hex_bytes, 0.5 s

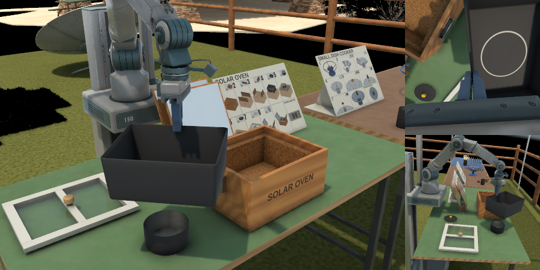R -68 362 922, 0 100 -3, -18 -3 -98, 3. Base. Camera 656, -1 39 92, 100 2 0

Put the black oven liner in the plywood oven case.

ACC2CA75A7F783D395FFB800800800
